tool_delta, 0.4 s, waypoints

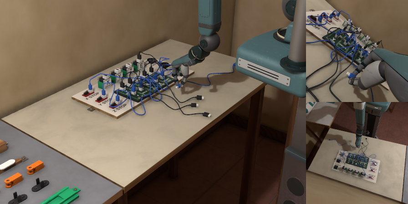R 100 803 1584, -4 100 -1, -71 -2 70, 1, tips 15 35 125, 16 57 126, 7 45 63. Base. Camera 867, 0 49 87, 100 1 0

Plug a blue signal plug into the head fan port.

R516557427494516519499t501512496i502488496m500500500 B500500500
